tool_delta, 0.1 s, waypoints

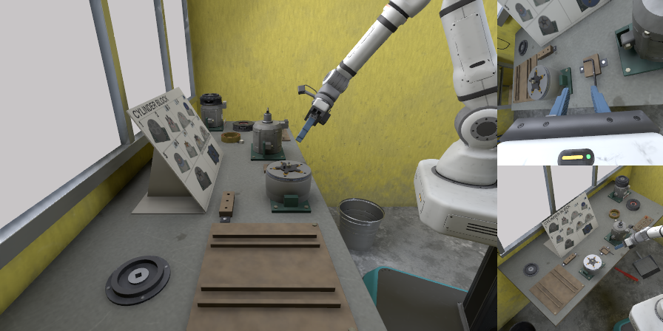R 172 260 828, -55 73 -40, 4 50 86, 40. Base. Camera 369, 0 40 92, 100 1 0

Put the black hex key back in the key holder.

R504494492500501500500 B500500500
